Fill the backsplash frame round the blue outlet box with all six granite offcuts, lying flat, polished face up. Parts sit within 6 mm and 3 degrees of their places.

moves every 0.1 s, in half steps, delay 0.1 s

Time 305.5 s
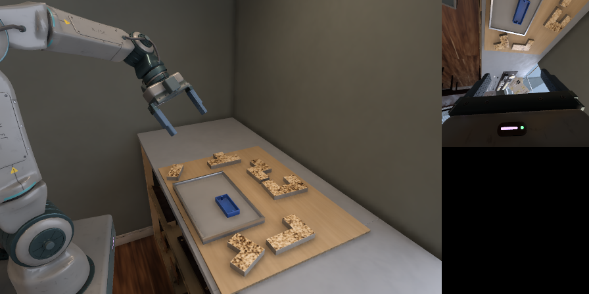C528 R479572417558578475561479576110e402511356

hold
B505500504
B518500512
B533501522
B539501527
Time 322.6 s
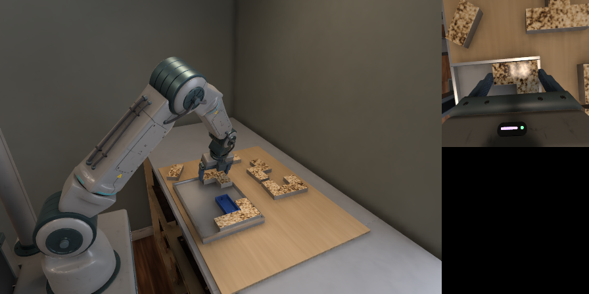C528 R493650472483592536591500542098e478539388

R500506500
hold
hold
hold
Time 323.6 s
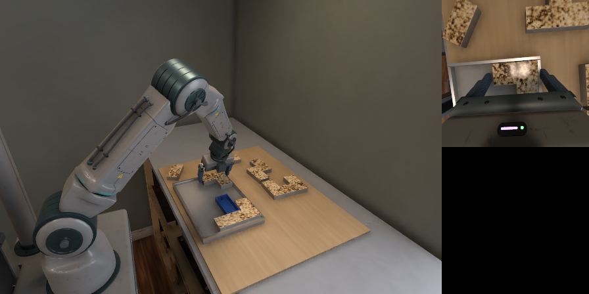C528 R493651472483592536591500542106e479540389

hold
R500494500
R500486500
R500470500
R498460499
R489460503500504500500
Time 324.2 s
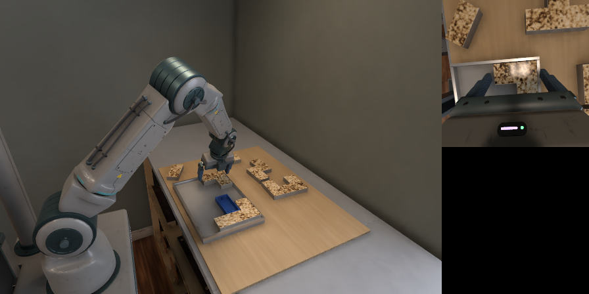C528 R493646472483592536591500542106e476538387

R473468510502510501500
R443482522502522501500
R417492531503532499460
R400498537501538498500
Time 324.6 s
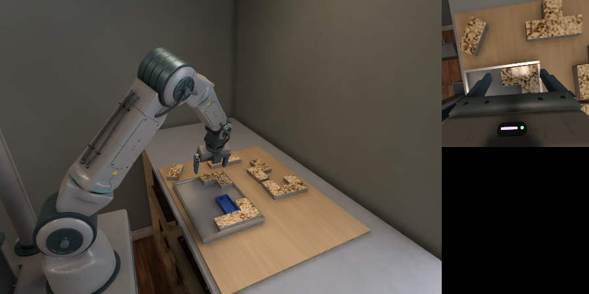C528 R485642475486591538595501532106e467532389

R397498537503540499500
R394500538502542501500
R397506537502540501500
R412512532503534499500
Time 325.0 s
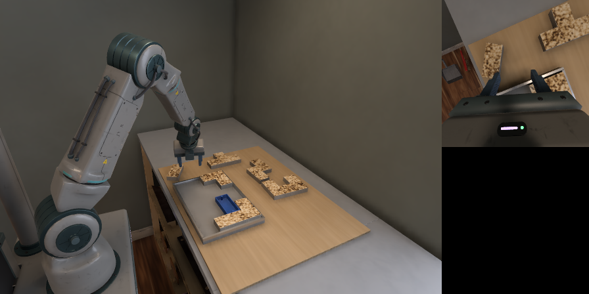C528 R464642483498591541600501504066e448526400

R435518524501526498500
R462514513500514500500
R484510504500506500500
R498506499
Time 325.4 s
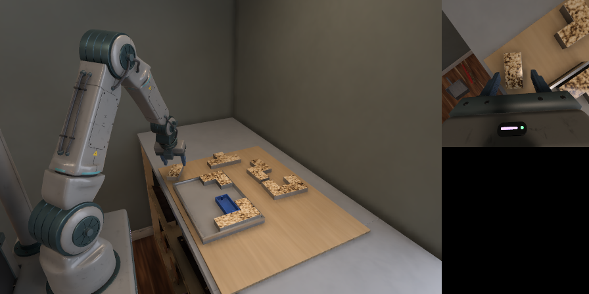C528 R452645487505591541599500489066e437525406

hold
hold
hold
R499508502
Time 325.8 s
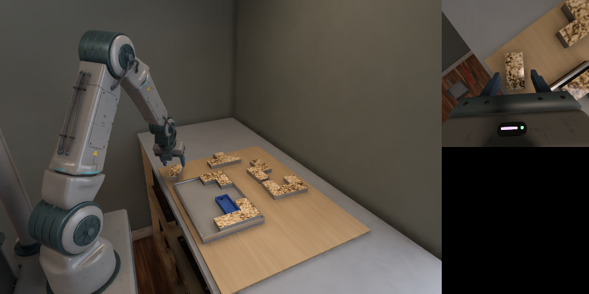C528 R452646487505591541599500488066e437526406

R500518504
R499528509499498502500
R500530512
R500530512
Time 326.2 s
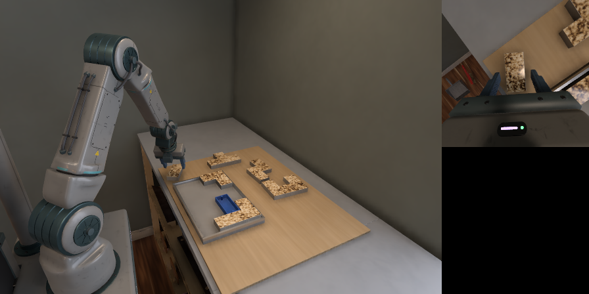C528 R452651488504591541599501489066e439528410

R500526512
R500518507
R501510505
hold
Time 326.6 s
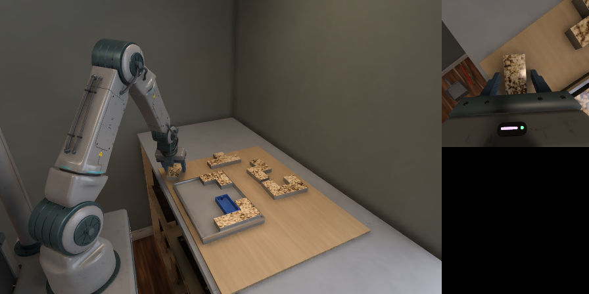C528 R452655490504591541599501489066e440531413

hold
hold
R501498498500500500460
R500500500500500500460
R500500500500500500460
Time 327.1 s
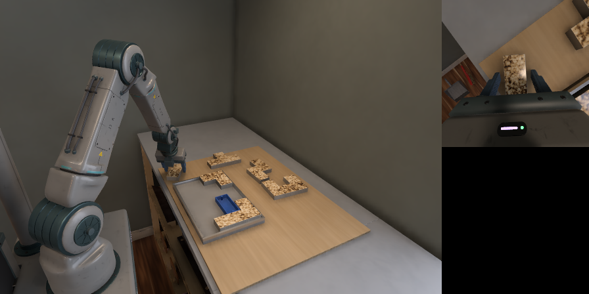C528 R452655490504591541599501489050e440531413

R500500500500500500490
R500500500500500500490
R500500500500500500490
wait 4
R500496500
R500486500
R501466498
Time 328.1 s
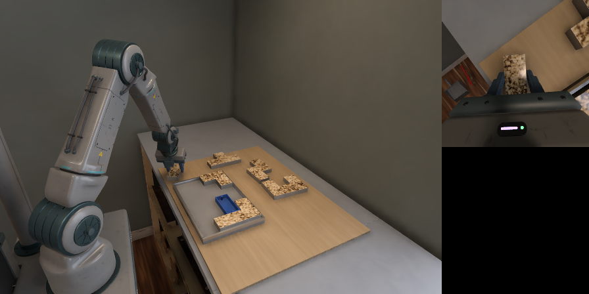C528 R452655490504591541599501489048e439531413

R501448494
R509436473500492500500
R519436451500484500500
R535452421500474500500e540468412
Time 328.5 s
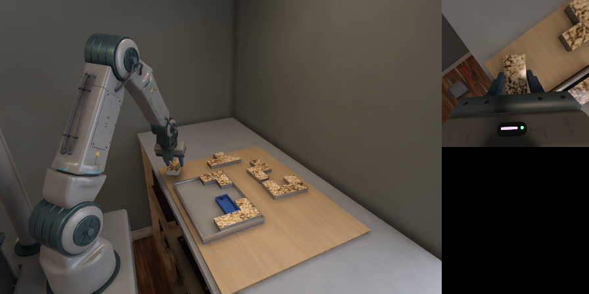C528 R453644487503591541600500493048e440525402

R541472401500468500500e542474411
R545490392500464500500e543482414
R546498390500462500500e543490419
R546508390498462499500e546496421
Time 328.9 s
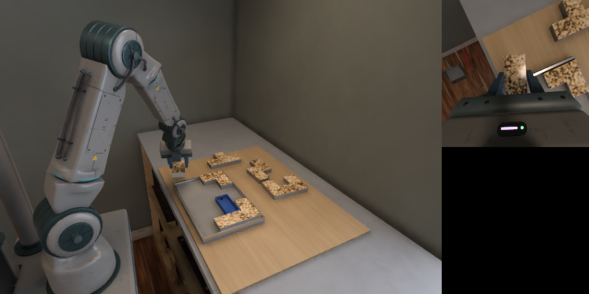C528 R462639468494591541599500515048e449520385

R545514392498464499500e547502428
R537520408500468500500e543508442
R528524428499476502500e538510459
R517520459500486500500
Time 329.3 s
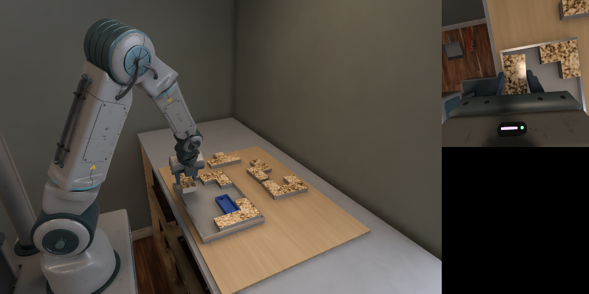C528 R471643446484591538592500539048e458521372

R507510483498494499500
R502502497
R500500500
hold
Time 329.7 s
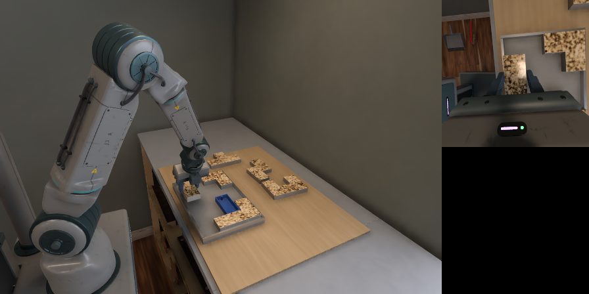C528 R471644444483591537591499542048e459522372

hold
hold
R502502501502500501500
R503506502502500504500
R503510502
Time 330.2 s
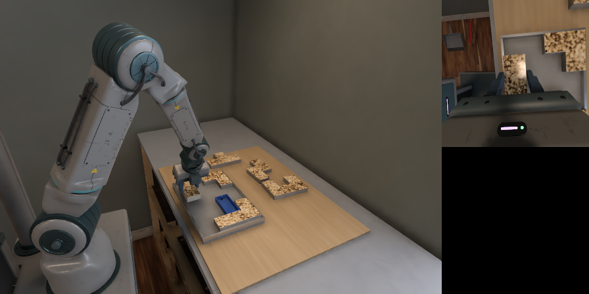C528 R472645444483591538591500542048e461523371

R502510501
R498510499
R499508497
R501510498
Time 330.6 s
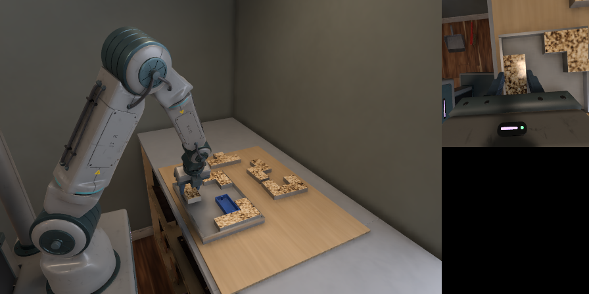C528 R472647445482591538591501542048e463524372

R500510500
R500510500
R498508499
R498510499
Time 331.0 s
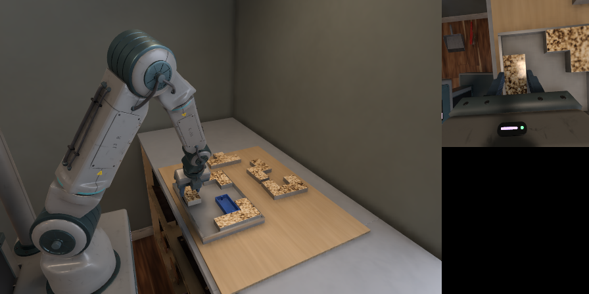C528 R472649445482591538591501542048e465525373

R498510499
hold
hold
hold
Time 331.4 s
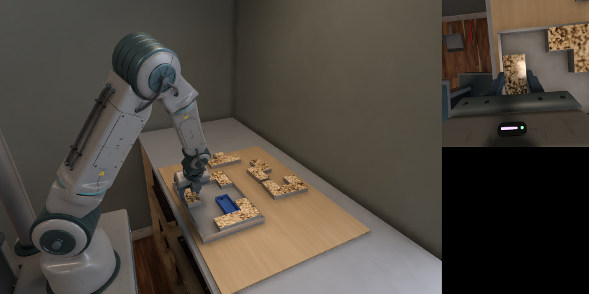C528 R472651444482591538591501542048e466526373

hold
hold
R500500500500498500510
R500500500500498500508
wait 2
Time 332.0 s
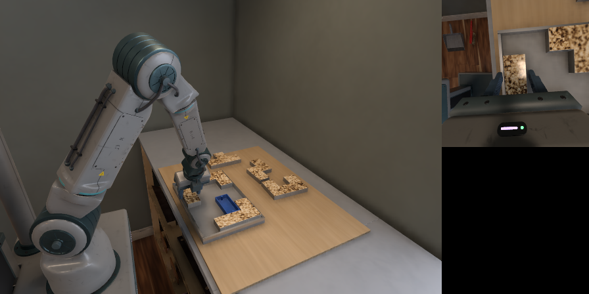C528 R472651444482591538590500543056e467526373

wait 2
R500494500
R500486500
R500470500
R502458501
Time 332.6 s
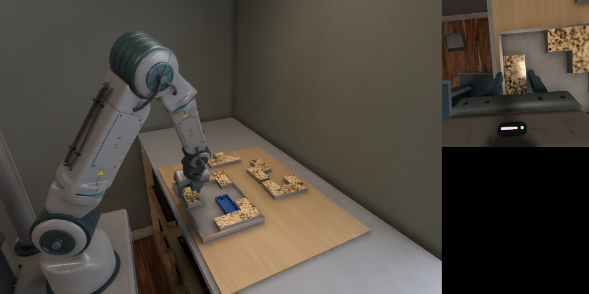C528 R472648444482591538590501543056e464525372

R514458508
R529470517
R558486536
R581494552502500501540
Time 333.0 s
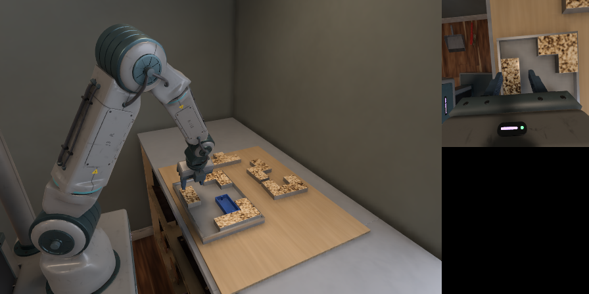C528 R477642448482591538590500543056e462524372

R598500562502498501540
R603500562502498501540
R603500562
R602500564501498498500
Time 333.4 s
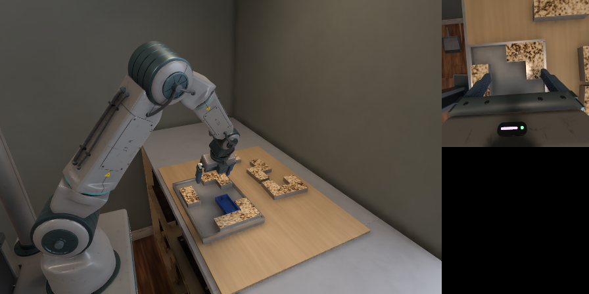C528 R498641461480590539590501544110e474533379

R602500564
R602500564
R602498564503500499500
R602500567503498499500
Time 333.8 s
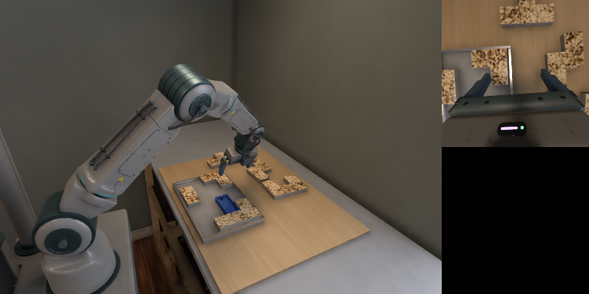C528 R519641474480590539589501545110e485546389

R602504567
R599508565503498499500
R583514556
R565518543
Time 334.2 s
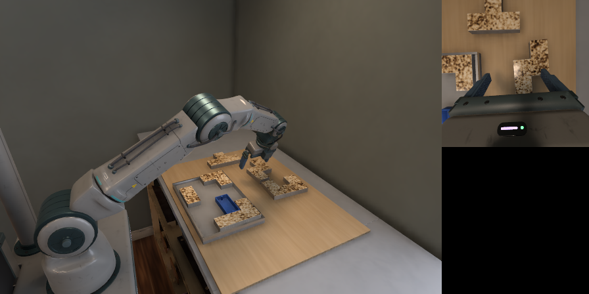C528 R538643486479589540589501546110e493566401

R538516527501500498500
R516508512
R503502502
hold
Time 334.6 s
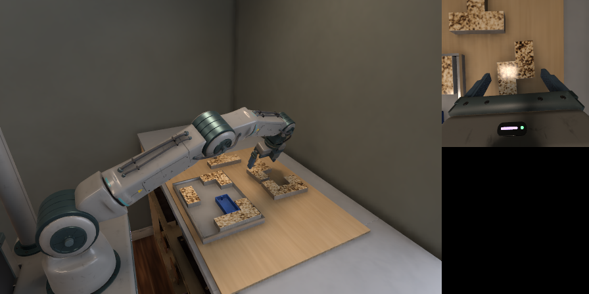C528 R543646489479589540589500546110e494575405

hold
hold
R498506503
R498516508502500501500
R495526513
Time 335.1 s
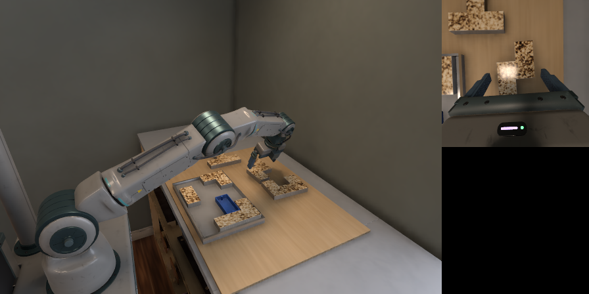C528 R543647489479589540589500546110e494575405

R495530513502500501500
R493528512
R494524510
R495516509
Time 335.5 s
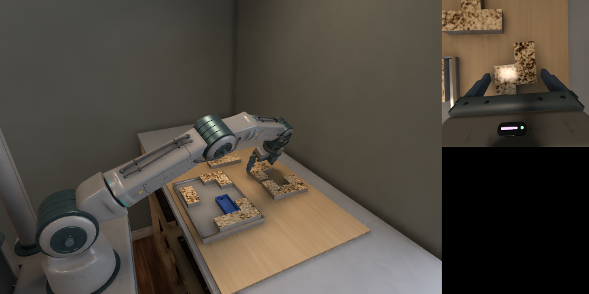C528 R542652492479589541589500546110e495579407

R499510506
hold
hold
hold
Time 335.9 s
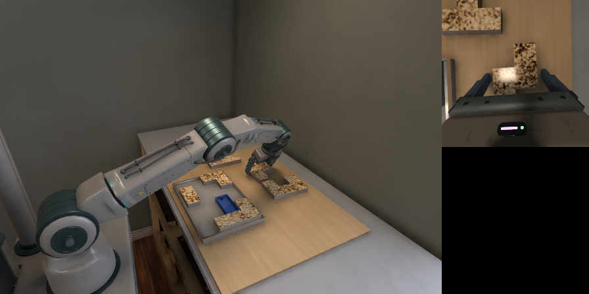C528 R542654493479589541589500546110e495580408

R498498499502500501460
R498500499502500501460
R501500498500500500460
R501500498500500500490
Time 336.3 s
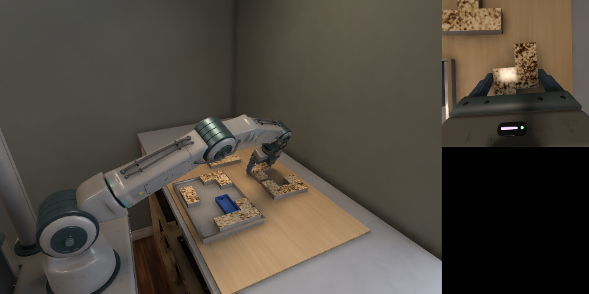C528 R541654493478588541589500546098e495580408

R501500498500500500490
R501498498500500500490
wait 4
R500494500
R500486500
R500464500
R495442497501504498500
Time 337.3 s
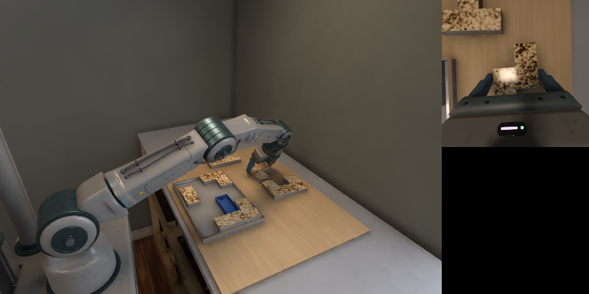C528 R542652493478589541589501546099e494579407

R480428491501516498500
R463432481500530500500
R444448470500544500500
R430470461500554500500e431370460
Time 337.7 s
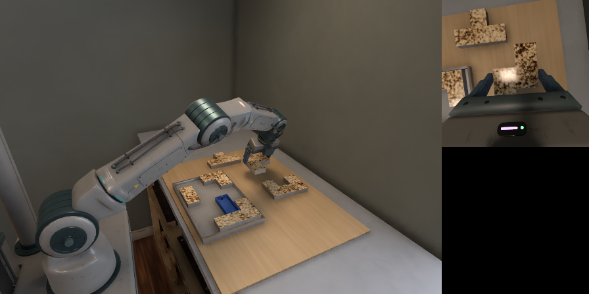C528 R535640490487589544596500528099e489559400

R419486455500560500500
R415492455500562500500
R415496455500562500500
R416496453500564500500
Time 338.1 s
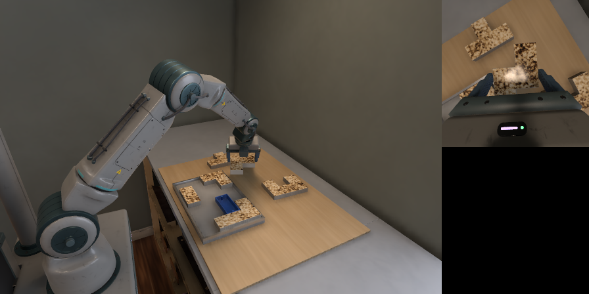C528 R518639482507589545599500485099e470537396

R416496453500564500500
R415494455500562500500
R420494458500558500500
R427494462500554500500e389472523
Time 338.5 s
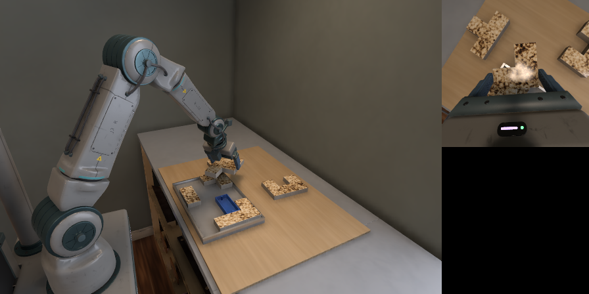C528 R501639472526589538583499445099e446525400

R431498464500552500500e397482521
R432504462499550502500e399490522
R431508464499550502500e398498524
R436514467500546500500e407506525
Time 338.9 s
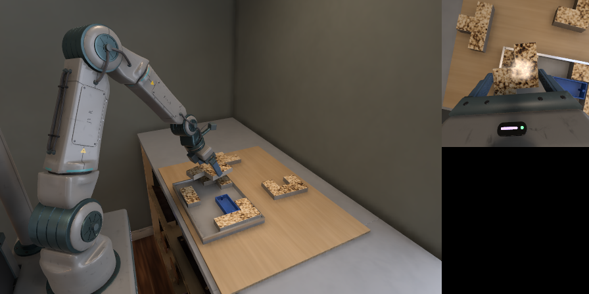C528 R487640465536590526558500419099e425523404

R447520472500538500500e419512527
R467516481500524500500e447514523
R486508492500512500500e475508511
R497502498e494504503
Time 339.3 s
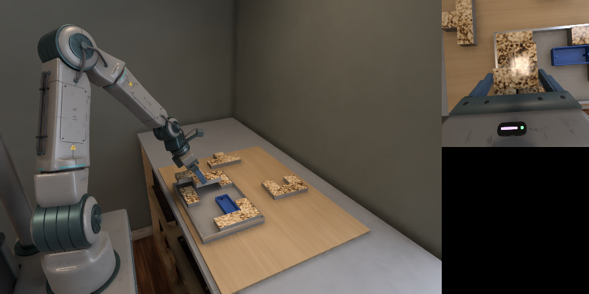C528 R480643461541589518542500409099e414524408

Re499502502
hold
hold
R501498498
R499502497
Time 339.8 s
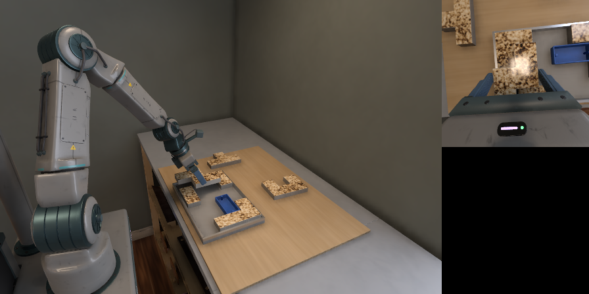C528 R480644461541590518541500409099e414525409

R499504497
R499506497
R501506498
R499508497500498500500
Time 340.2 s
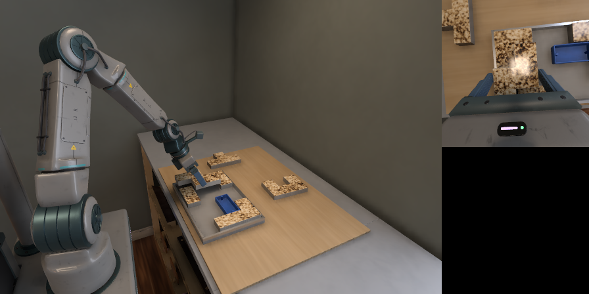C528 R480645460541590518541500409099e414525410

R499506497
R499506497
R500508500
R500508500
